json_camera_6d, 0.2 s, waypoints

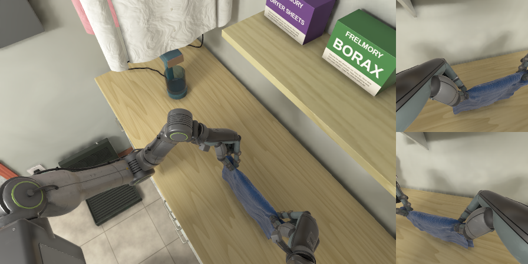R 237 248 823, -31 1 95, 82 -50 28, 0, tips 21 40 148, 20 59 149, 8 54 75, -12 51 67, -26 50 61. L 119 104 920, 32 80 51, -82 50 -28, 0, tips 18 -42 149, 20 -60 149, 7 -54 74, -12 -51 67, -26 -50 61. Camera 1048, -5 -54 -84
{"right": {"position": [0.237, 0.248, 0.823], "rotation": [-0.478, -0.866, -0.145, 0.821, -0.499, 0.276], "gripper": 0.000, "thumb": [0.021, 0.040, 0.148], "index": [0.020, 0.059, 0.149], "middle": [0.008, 0.054, 0.075], "ring": [-0.012, 0.051, 0.067], "little": [-0.026, 0.050, 0.061]}, "left": {"position": [0.119, 0.104, 0.920], "rotation": [0.478, 0.325, -0.816, -0.818, 0.503, -0.278], "gripper": 0.000, "thumb": [0.018, -0.042, 0.149], "index": [0.020, -0.060, 0.149], "middle": [0.007, -0.054, 0.074], "ring": [-0.012, -0.051, 0.067], "little": [-0.026, -0.050, 0.061]}}

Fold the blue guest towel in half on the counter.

{"right": {"position": [0.237, 0.248, 0.823], "rotation": [-0.478, -0.866, -0.145, 0.821, -0.499, 0.277], "gripper": 0.000, "thumb": [0.022, 0.071, 0.135], "index": [0.026, 0.030, 0.134], "middle": [0.008, 0.053, 0.075], "ring": [-0.013, 0.051, 0.066], "little": [-0.026, 0.050, 0.061]}, "left": {"position": [0.119, 0.104, 0.920], "rotation": [0.477, 0.326, -0.816, -0.819, 0.502, -0.279], "gripper": 0.000, "thumb": [0.021, -0.075, 0.135], "index": [0.026, -0.032, 0.135], "middle": [0.007, -0.053, 0.074], "ring": [-0.012, -0.051, 0.067], "little": [-0.025, -0.049, 0.061]}}
